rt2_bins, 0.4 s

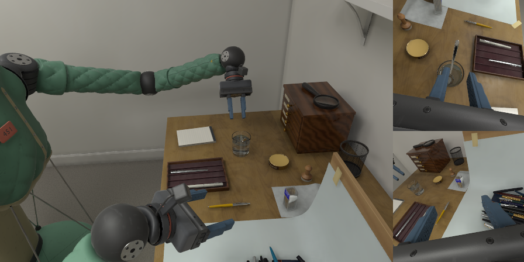R 746 -372 216, 74 52 -43, 54 -84 -9, 79. L 867 90 148, 0 -68 -74, -100 0 0, 31. Camera 724 -764 686, 0 82 -57, 100 -3 -6

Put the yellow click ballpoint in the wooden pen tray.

0 143 186 82 96 186 84 126 79 154 160 129 128 128 126
